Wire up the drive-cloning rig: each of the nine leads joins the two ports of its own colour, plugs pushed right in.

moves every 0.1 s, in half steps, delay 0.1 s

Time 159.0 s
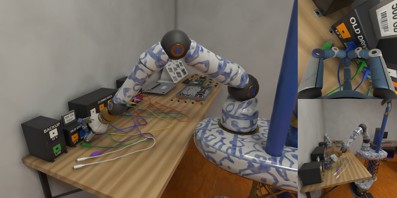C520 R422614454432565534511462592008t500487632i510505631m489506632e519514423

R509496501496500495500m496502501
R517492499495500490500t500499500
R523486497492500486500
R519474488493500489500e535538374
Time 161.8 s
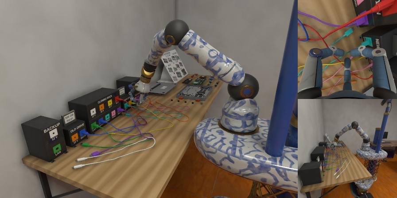C520 R476606526465593511484482597018t500483633i515508632m485509633e525506457

R484520518
R491510511
R496504507500500500500
hold
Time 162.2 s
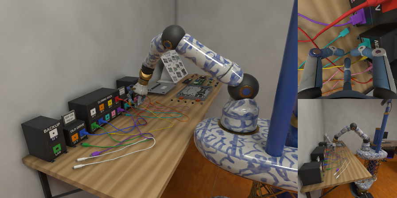C520 R473609529464593512484482597018t500483633i515508632m485509633e522511461

hold
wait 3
R496502502
hold
hold
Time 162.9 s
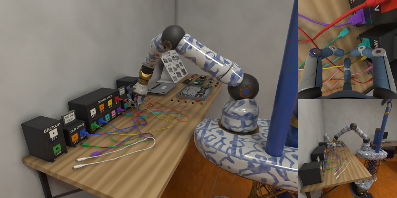C520 R473609529464593512484482597018t500483633i515508632m485509633e522511461

hold
R494512491501502498500
R486522480e490500463
R481528474499502497500
R479530473499502497500
